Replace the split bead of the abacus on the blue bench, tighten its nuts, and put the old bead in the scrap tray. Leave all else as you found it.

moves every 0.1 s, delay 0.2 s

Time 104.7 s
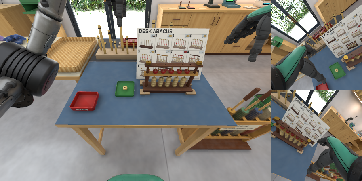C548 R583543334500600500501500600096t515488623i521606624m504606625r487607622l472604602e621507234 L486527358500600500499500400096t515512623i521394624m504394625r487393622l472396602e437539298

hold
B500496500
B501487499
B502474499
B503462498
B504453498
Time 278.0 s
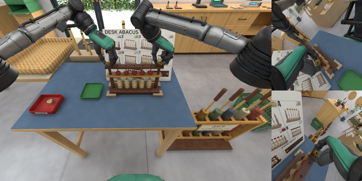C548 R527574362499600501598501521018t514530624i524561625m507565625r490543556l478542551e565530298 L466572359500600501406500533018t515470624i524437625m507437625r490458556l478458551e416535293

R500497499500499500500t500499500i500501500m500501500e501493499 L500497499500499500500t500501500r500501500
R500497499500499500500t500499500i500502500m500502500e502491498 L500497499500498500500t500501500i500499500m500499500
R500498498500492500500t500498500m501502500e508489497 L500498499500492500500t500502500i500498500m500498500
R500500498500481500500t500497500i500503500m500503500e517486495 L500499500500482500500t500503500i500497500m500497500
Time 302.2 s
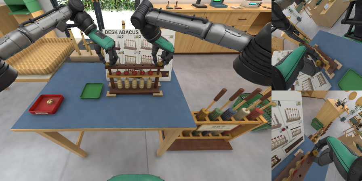C548 R527574361499600501598501522021t515529624i524565625m505565625r490542556l478542551e565528297 L466572359500600501406500533021t514472624i525437625m507436625r490458556l478458551e416535293

R500499499501475500500t500495500i500506500m500505500r500499502l500499501 L499500500500475500500t500506500i500492500m500494500r500500502l500501501
R500500498501460500500t500495500m500505499l501498503e536490489 L499501500500460500500t501505500i499493500r500500504l501502503e460499479
R500500498501449500500t500496500i499504500m501504500r500498506l501498505 L499499500500449500500m500496500r500501503l501502505
R501499498501446500500r500499504l500500504 L500498499501446499500r500501506l500501505
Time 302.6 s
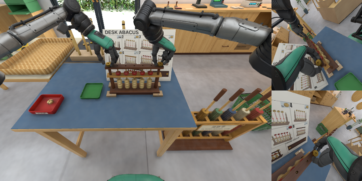C548 R527573361499600501589501546029t515525624i524569625m505569625r490542557l478541552e570524296 L466572359499600501400499508030t514476624i525431625m507431625r490458557l478459552e410535290

R501499498501447500500l500500502 L500499499501447498500
R501499499501449500500r500500502l500500502 L500499500501449499500r500501505l500500503e482485484
R500500500501450500500t501499500 L501500500500450499500r500500502
R501500500500450500500r500500502l500500502 L501500500500450499500r500500502
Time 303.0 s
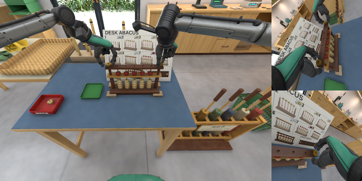C548 R527573361499600500533500595034t514523624i523571625m506572625r490540562l478540556e588524289 L465572359499600500423500437035t515478624i524428625m507428625r490459564l478461557e395533281

R501499500500449500500r500500502 L501499500500449500500e509486506
R501499500501448501500r500500502l500500501 L501499500501449501500
R502500501501449501500r500500502l501500501e506511496 L501499500501449501500e525487518
R502499501500450501500 L501500501500449500500
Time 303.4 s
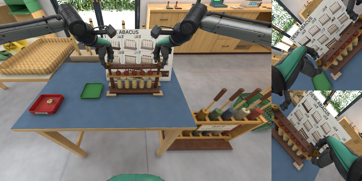C548 R527573360501600500462500592035t515522624i523571625m506572625r490540565l478540558e600528282 L466572359500600500484500401035t515478624i524428625m507428625r490460566l478461559e394526279

R501499501500449501500 L500500501499449501500
R501500501500448501500l500499501 L500500500499448501500e543494523
R501500501500446501500 L501499499500446501500
R501500500500445501500 L501499499500445501500e550497519
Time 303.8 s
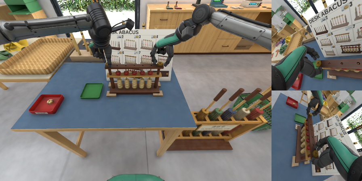C548 R527573360501600500410500543035t515522624i523571625m506572625r490540566l479540559e599533283 L466572359501600500553500416035t515478624i524428625m507428625r490460566l478461559e406523287

R500500500500453501500 L501500498499453501500e547493514
R500499500500465500500 L501499498499464501500e538490508
R500499499500480499500 L501498498499480501500
hold
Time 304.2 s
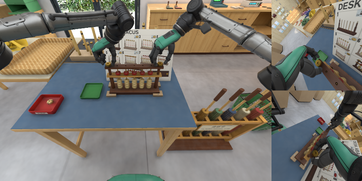C548 R528574361499600501403499474035t515522624i523571625m506572625r490540566l479539560e582536293 L466573359500600501596500471035t515478624i524428625m507428625r490460566l478461559e424521294

L500499499500499500500
hold
L500500500
Rt500501500i500498500m500497500 Lt500498500i500501500m500502500
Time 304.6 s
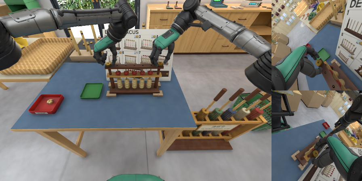C548 R528573360500600500407500463035t515522624i523571625m506572625r490540566l479539560e575535295 L466572359500600500598501482035t515478624i524428625m507428625r490460566l478461559e430519295

R500501500t500504500i500496500m500495500 Lt500496500i500504500m500505500
R500501500500501500500i500496500m500494500 L500501499500501500500t500496500
R500501500t500503500i500496500m500494499 Lt500496500i500504500m500505500
R500500499500501500500t500503500i500496500m500494499 L500501500500501500500t500497500i500504500m500505500
R500500499500501500500i500496500m500499500 L500500500500501500500t500497500i500504500m500505500
